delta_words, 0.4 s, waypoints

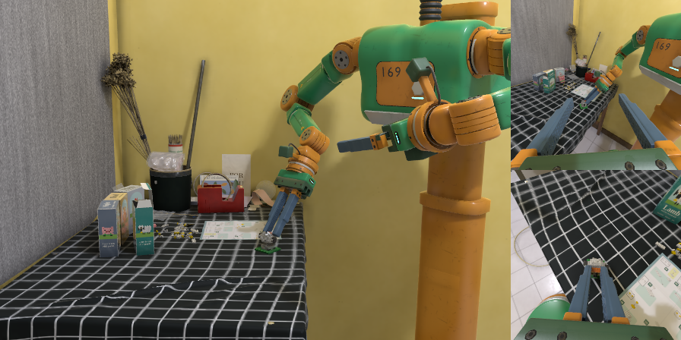R 39 336 1151, -42 79 -45, -73 -1 68, 15. L 180 104 883, -39 20 90, 87 -25 43, 80. Camera 378, 0 18 98, 100 0 0

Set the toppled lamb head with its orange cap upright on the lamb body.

R left 2 near 2 tipaway 4 tipright 3 close 15 L left 1
